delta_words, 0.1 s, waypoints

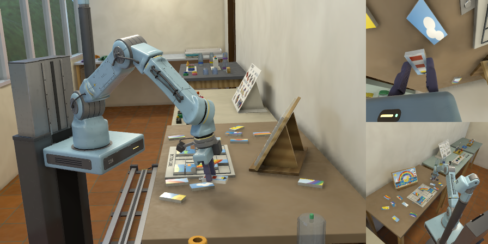R 68 468 1205, 18 98 -1, 32 -5 95, 34. Base. Camera 532, -1 25 97, 100 4 0

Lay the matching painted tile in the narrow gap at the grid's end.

R left 11 away 93 tipaway 2 ccw 10 close 10 B500500500
